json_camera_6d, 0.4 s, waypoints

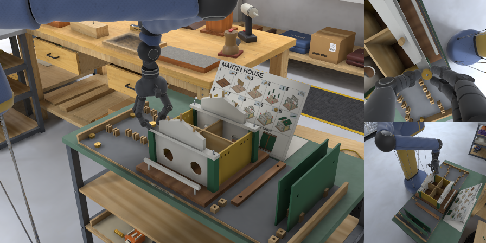R -103 -2 1600, 2 87 48, -95 17 -26, 19, tips 0 -20 175, 15 21 177, -15 22 178. Base. Camera 968, -3 -87 -49
{"arm": {"position": [-0.103, -0.002, 1.600], "rotation": [0.307, 0.454, -0.836, -0.951, 0.168, -0.258], "gripper": 0.019, "thumb": [0.000, -0.020, 0.175], "index": [0.015, 0.021, 0.177], "middle": [-0.015, 0.022, 0.178]}, "base": [0.000, 0.000, 0.000]}

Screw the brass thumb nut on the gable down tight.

{"arm": {"position": [-0.105, -0.003, 1.603], "rotation": [0.897, 0.189, -0.400, -0.441, 0.443, -0.781], "gripper": 0.019, "thumb": [0.000, -0.020, 0.175], "index": [0.015, 0.021, 0.177], "middle": [-0.015, 0.022, 0.178]}, "base": [0.000, 0.000, 0.000]}
